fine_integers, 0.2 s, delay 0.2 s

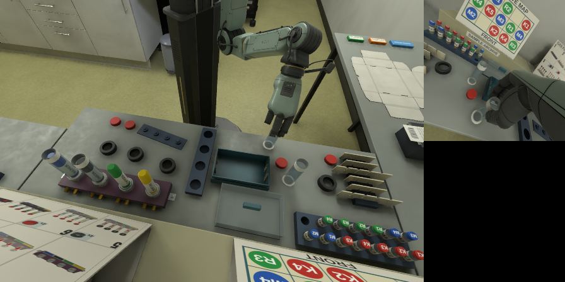R 461 -191 124, 0 0 -100, 37 -93 0, 27, tips 19 33 149, 31 80 150, 8 79 150, -13 48 73. Base. Camera 572 -648 622, -38 43 -82, 73 68 2
46109,-19055,12379,30849,5920,-19,2734,1925,3290,14880,3072,7958,15042,807,7909,14957,-1345,4840,7305,0,0,0

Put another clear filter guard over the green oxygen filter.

43316,-24532,17900,30911,5809,-159,1249,2025,4605,14559,2967,7253,14802,807,7309,14756,-1349,5028,6818,17,0,4
